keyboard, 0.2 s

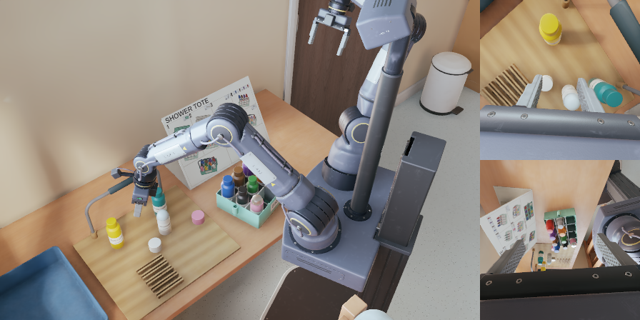R 302 942 1546, -24 92 -30, 77 0 -64, 110. L -335 1228 1043, -26 96 1, 3 0 100, 53. Base. Camera 1412, 0 70 72, 100 0 0

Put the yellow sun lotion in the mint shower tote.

L> a51 f1 s12 e1 j1
